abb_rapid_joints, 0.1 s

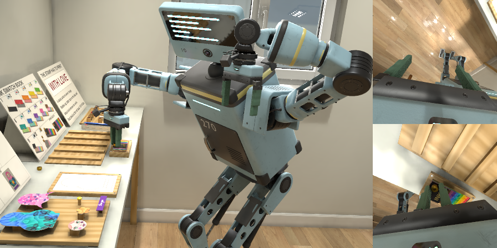R joints 130 55 -99 122 -88 85 55, 439 -238 855, 0 0 -100, 20 -98 0, 21. L joints 33 122 37 117 -43 103 -137, 327 338 1135, 0 0 -100, 0 -100 0, 110. Torso joints 330. Base. Camera 1059 1113 1378, -56 -78 -28, -82 56 7
T_ROB_R: MoveAbsJ [130.2,55.1,-99.3,122.3,-87.7,85.1,55.3], vmax, fine, tool0;
T_ROB_R: g_MoveTo 21.0;
T_ROB_L: MoveAbsJ [33.2,121.8,36.7,117.1,-43.4,102.9,-136.8], vmax, fine, tool0;
T_ROB_L: g_MoveTo 110.0;
Set_torso [329.7];
Set_base [0.0,0.0,0.0];

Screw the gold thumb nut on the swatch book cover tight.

T_ROB_R: MoveAbsJ [130.4,55.1,-99.1,122.2,-87.4,85.3,27.3], vmax, fine, tool0;
T_ROB_L: MoveAbsJ [33.3,121.9,36.8,116.9,-43.3,103.0,-136.8], vmax, fine, tool0;
Set_torso [328.4];
